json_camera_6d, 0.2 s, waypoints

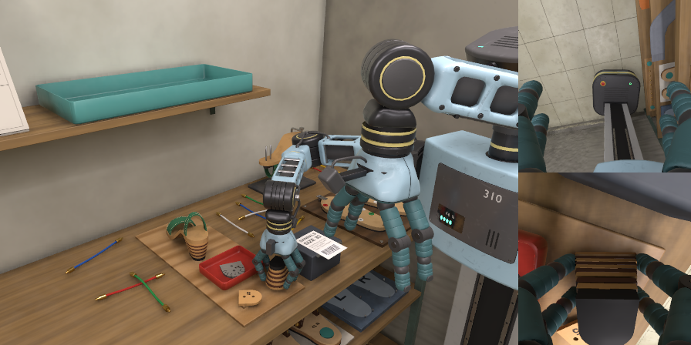R 47 256 1045, 0 92 39, 88 19 -44, 50, tips 19 -32 131, 19 35 131, -19 32 131, -19 -30 131. L 147 96 541, 0 92 39, -50 -34 80, 112, tips 19 66 131, 19 -66 131, -19 -66 131, -19 66 131. Base. Camera 675, 0 -92 -39
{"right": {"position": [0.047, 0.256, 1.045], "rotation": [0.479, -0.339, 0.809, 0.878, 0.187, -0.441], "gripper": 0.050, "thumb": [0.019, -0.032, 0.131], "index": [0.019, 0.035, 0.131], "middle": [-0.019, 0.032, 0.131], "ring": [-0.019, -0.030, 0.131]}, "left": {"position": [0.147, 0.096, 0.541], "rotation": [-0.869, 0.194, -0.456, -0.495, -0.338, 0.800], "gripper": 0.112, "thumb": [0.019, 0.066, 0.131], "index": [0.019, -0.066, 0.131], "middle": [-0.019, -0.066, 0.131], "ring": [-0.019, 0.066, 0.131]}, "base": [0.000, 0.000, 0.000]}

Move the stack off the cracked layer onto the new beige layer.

{"right": {"position": [0.047, 0.253, 1.045], "rotation": [0.479, -0.338, 0.810, 0.878, 0.188, -0.441], "gripper": 0.035, "thumb": [0.019, -0.022, 0.129], "index": [0.019, 0.020, 0.128], "middle": [-0.019, 0.017, 0.128], "ring": [-0.019, -0.017, 0.128]}, "left": {"position": [0.147, 0.096, 0.541], "rotation": [-0.869, 0.193, -0.456, -0.495, -0.339, 0.800], "gripper": 0.112, "thumb": [0.019, 0.066, 0.131], "index": [0.019, -0.066, 0.131], "middle": [-0.019, -0.066, 0.131], "ring": [-0.019, 0.066, 0.131]}, "base": [0.000, 0.000, 0.000]}
